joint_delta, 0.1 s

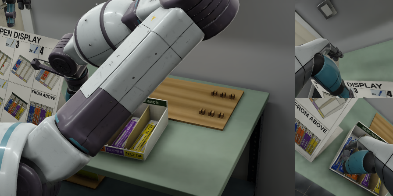R joints 8 134 30 136 95 -57 89, 540 -204 66, -34 10 -94, 90 -26 -35, 0, tips 44 95 117, 40 136 149, 7 50 80. L joints 142 28 -73 96 72 -98 64, 783 6 321, 0 0 -100, -100 0 0, 119, tips 22 14 152, 30 -130 154, 6 -130 154. Torso joints 272. Base. Camera -589 -543 852, 85 10 -52, 9 -99 -5

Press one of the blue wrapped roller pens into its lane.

R500500499501497501502500t500500501i500500500m500500500 B500500500
